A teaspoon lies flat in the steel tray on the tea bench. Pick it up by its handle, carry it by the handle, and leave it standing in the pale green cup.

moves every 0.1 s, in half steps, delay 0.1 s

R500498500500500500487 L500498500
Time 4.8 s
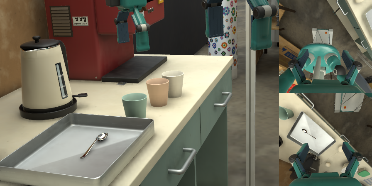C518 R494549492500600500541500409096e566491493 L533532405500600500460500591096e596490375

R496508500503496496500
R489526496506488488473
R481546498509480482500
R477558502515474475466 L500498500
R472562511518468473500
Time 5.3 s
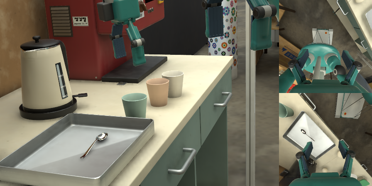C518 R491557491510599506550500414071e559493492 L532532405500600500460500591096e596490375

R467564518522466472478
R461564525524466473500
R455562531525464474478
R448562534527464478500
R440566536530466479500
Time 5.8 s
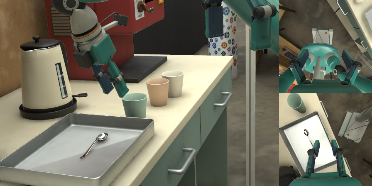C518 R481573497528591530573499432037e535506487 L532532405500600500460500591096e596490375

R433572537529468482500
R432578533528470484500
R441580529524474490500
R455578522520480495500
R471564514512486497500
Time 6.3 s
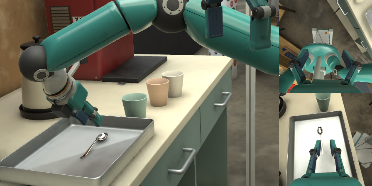C518 R463596506530574561590499457028e515529480 L532532405500600500460500591096e596490375

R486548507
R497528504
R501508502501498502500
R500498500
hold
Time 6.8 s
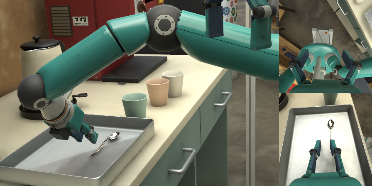C518 R460606508528571565592500461028e511538478 L532532405500600500460500591096e596490375

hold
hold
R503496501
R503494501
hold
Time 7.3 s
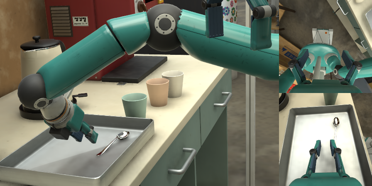C518 R460605508527571565592500461028e511538478 L532532405500600500460500591096e596490375

hold
R503498501500502500500
R512498501500506500500
R524498504500510500500
R534498506501514502500
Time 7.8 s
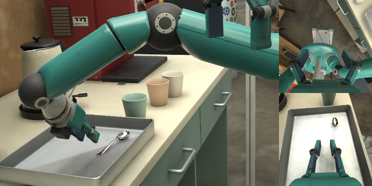C518 R462605508529571564591500459028e511537478 L532532405500600500460500591096e596490375

R541498507500516500500
R536498505500514500500
R526498503500512500500
R514498502
hold
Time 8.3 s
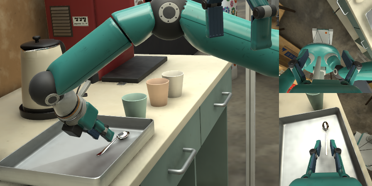C518 R470605509536571561586501449028e514533482 L533532405500600500460500591096e596490375

hold
hold
R503514501500496500500
R506530504500494500500
R506532504
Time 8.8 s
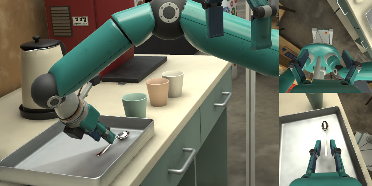C518 R471608509536571561586500449028e514533482 L533532405500600500460500591096e596490375

R503524501
R500514500
R500508500
R500506500
hold
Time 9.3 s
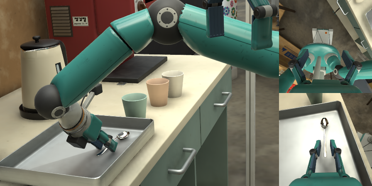C518 R471612509535570562587500450028e513535482 L533532405500600500460500591096e596490375

R500506500500500500472
hold
hold
hold
hold
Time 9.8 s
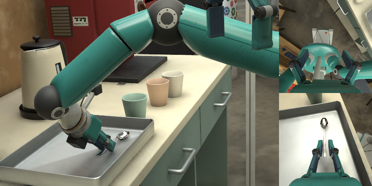C518 R472612509536570562586500450010e512536482 L533532405500600500460500591096e596490375

hold
hold
hold
hold
hold
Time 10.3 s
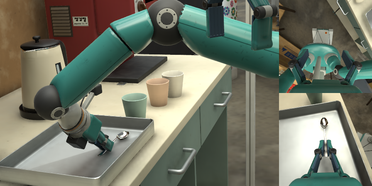C518 R471613509536570562586500450007e512536482 L533532405500600500460500591096e596490375

R502484504496498502500
R502460504491500504500
R503430507479500512500
R506412513468500517500
R509398522461502521500
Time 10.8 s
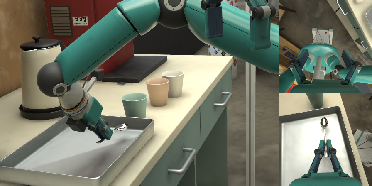C518 R472602510530579554587500450007e517527484 L532532405500600500460500591096e596490375

R514394533458502523500
R517396545454502524500
R522404558455502526500
R527418574457500525500
R530436585457500525500
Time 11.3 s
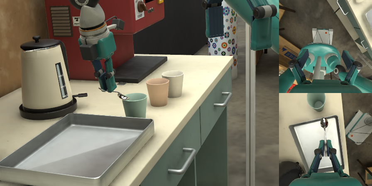C518 R476576522510598517586500449007e538507497 L533532405500600500460500591096e596490375

R533456595454500524500
R534472597457500525500
R532490589460500524500
R529502573466500521500
R521510552474500515500
